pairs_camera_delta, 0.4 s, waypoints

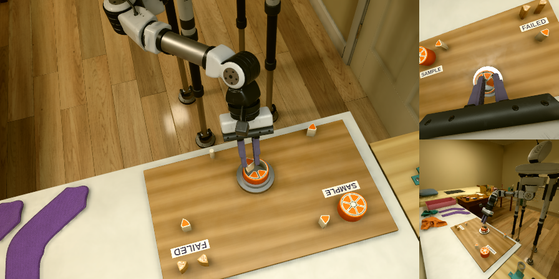R 94 48 965, 14 85 50, -99 17 -2, 19. Camera 963, -8 -51 -85

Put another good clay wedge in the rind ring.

position x=+1 y=+3 z=+6 rotation rx=+0.0 ry=+0.3 rz=+0.5 grip=-1
